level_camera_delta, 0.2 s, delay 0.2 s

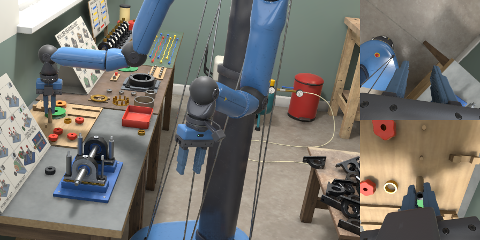R -441 777 1716, 0 100 0, -98 0 -17, 15. L 85 653 1133, -8 99 -11, -90 -12 -42, 40. Base. Camera 832, 4 41 91, 100 -9 0

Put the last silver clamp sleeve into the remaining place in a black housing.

R509462460499487500485 B500500500
